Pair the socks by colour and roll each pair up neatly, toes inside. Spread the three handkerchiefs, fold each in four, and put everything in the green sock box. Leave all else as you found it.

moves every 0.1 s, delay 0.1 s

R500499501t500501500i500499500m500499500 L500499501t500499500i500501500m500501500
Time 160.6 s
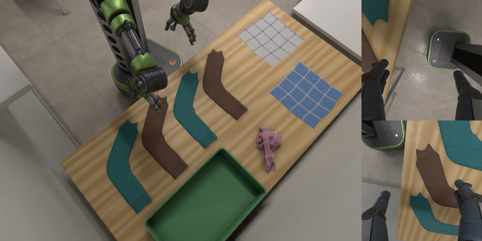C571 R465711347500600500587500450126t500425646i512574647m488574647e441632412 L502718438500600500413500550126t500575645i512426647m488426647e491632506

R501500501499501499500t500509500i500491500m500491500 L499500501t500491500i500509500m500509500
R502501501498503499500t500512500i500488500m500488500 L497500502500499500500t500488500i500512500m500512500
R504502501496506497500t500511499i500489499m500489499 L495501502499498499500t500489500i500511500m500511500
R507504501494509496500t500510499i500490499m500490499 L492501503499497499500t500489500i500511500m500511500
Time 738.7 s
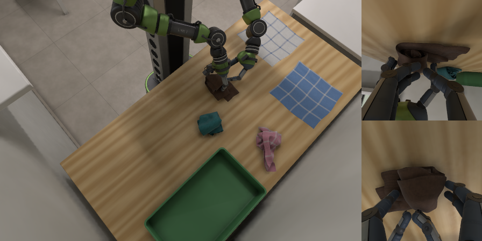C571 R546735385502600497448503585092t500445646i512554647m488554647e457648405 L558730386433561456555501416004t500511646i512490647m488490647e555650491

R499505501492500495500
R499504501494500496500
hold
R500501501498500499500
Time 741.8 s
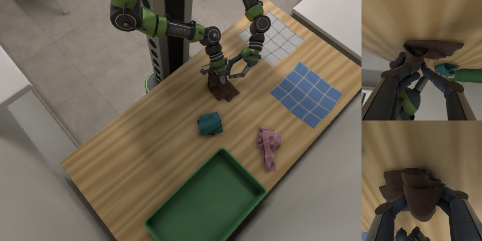C571 R547738384510598484449519584014t500485644i512517645m488516646e456648401 L562725388433560456555500417004t500511646i512490647m488490647e552650493

R502501497496500498500t500502500i500498500m500497500 L508494505
R501501497496500497500t500501500i500499500m500498500 L509494506
R502500497495500497500t500501500 L509495506
R501500498495500497500t500501500i500499500m500499500 L509496506
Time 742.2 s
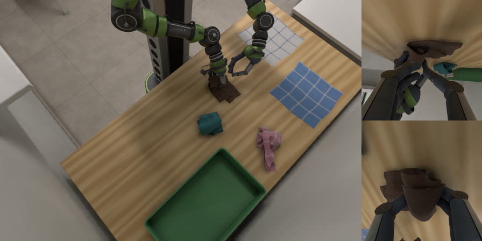C571 R548738383513597479449524583017t500483645i512517646m488517646e456648401 L565723390433560456555500417004t500511646i512490647m488490647e551649493

Rt500501500 L507497505
Rt500501500i500500501 L506498504
Rt500501500m500499500
hold
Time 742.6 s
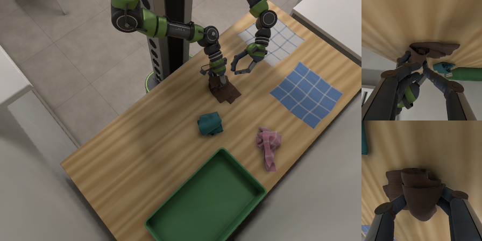C571 R548738382515596476450528582018t500482645i512518646m488517646e456648400 L567722391433560456555500417004t500511646i512490647m488490647e550649493

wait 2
Rt500507498i500495498m500495499
Rt500515494i500488496m500488496
Rt500523489i500482493m500482493
Rt500523488i500481492m500481492
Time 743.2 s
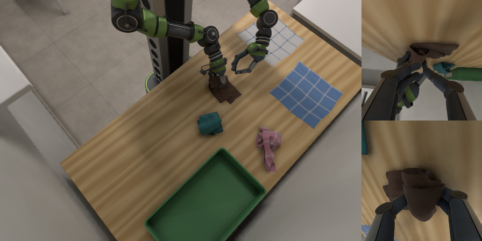C571 R548738382515596476450528582014t500485645i512516646m488516646e456648400 L568722391433560456555500417004t500511646i512490647m488490647e550649493

R500500500
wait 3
R500499500501500500500
R500498499502501501500 L500500501
R500497498505501503500
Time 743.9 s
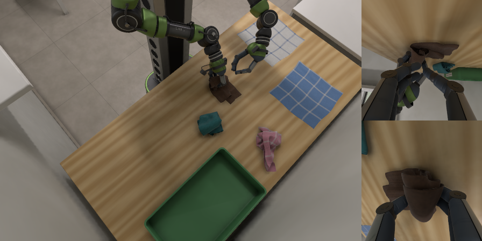C571 R548738382514596477450527582011t500487644i512514645m488515645e456648401 L568722391433560456555500416004t500511646i512490647m488490647e550649493

R501496498508500505500
R501495498510500506500 L500499501
R500495499511500507500
R500495499512500507500 L501499501
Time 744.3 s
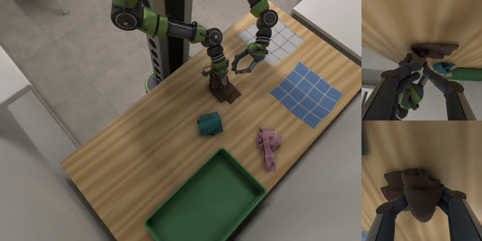C571 R548737382508599487449515585010t500487643i512514645m488515646e457648403 L568722391433560456555500417004t500511646i512490647m488490647e550649493

R500495500512500508500 L500500501
R501495500512500508500
R501495500512500508500t500520490
R501495499513500507500
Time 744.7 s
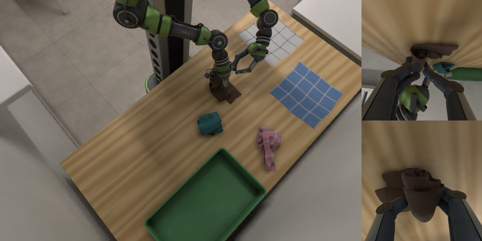C571 R548735382500600500448500586010t500487643i512514645m488515646e459648405 L568722392433560456555500417004t500511646i512490647m488490647e550649493

R500496499513500507500
R500496499513500508500
R500496500512500508500
R500496500512500508500
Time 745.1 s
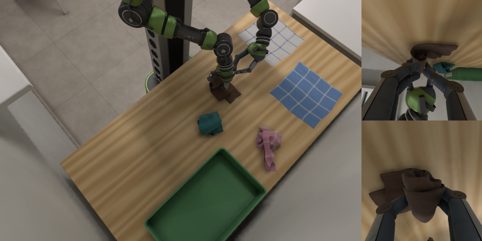C571 R548734382491598515449482584010t500488643i512515646m488515646e464649407 L568722392433560456555500417004t500511646i512490647m488490647e550649493

R500496500512500508500m500481492
R500496500513500508500
R500496500513500508500 L500499501
R500497500513500508500
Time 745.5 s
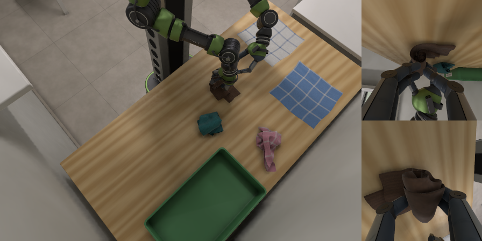C571 R548733382481593531452463580010t500488642i512515646m488516646e472651406 L568722392433560456555500417004t500511646i512490647m488490647e550649493

R499497499512500508500
R500497500512500508500
R499497500512500508500
R500497500513500508500
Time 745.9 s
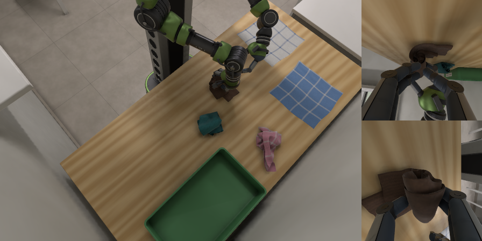C571 R548732382474587543455450574009t500489642i512515646m488516646e478651404 L568722392433560456555500417004t500511646i512490647m488490647e550649493

R500497500513500507500
R499498500513500508500
R499498500512500508500t500518492 L499499500
R499498500512500508500
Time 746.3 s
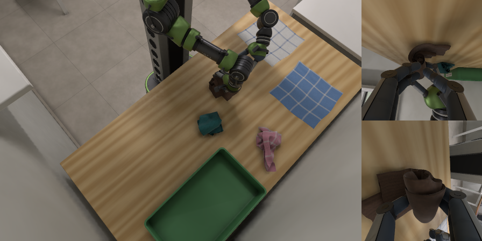C571 R548731382466575557462434564009t500490642i512515646m488516647e487651400 L568722392433560456555500417004t500511646i512490647m488490647e550649493

R500498501512500507500
R499499501513500507500 L499499501500501500500
R499499501513500508500
R499499501513500508500 L499499500
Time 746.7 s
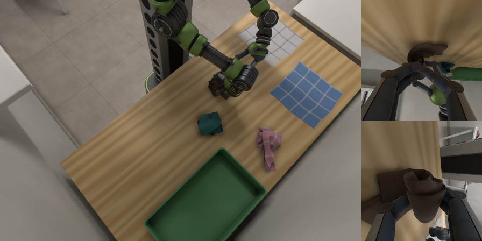C571 R548730383460564566467423555009t500490642i512516646m488516647e493650396 L568722392433560456555500416004t500511646i512490647m488490647e550649493

R499499501512500508500
R499499501512500507500
R499500501512500507500 L499499500
R499500501512500507500 L499499500
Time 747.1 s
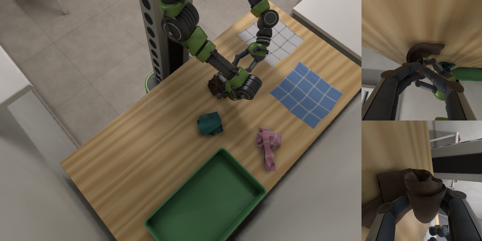C571 R547730383455548575475412541009t500490641i512516647m488516647e504647388 L568722391433560457554500416004t500511646i512490647m488490647e550649493

R499500500511500507500
R500501500 L499500499
R500505501500500500500
R499508501495500497500 L498499499
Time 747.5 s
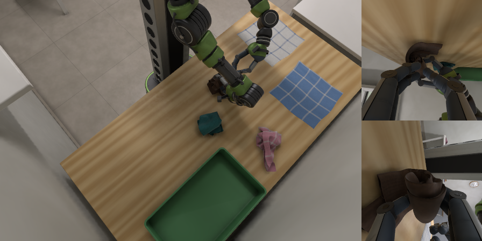C571 R547730383452537580481407532008t500491641i512516647m488517647e511643383 L568722391433560457554500416004t500511646i512490647m488490647e550649493

R498509502493500495500 L498499500
R498506501494500496500
hold
R500501500
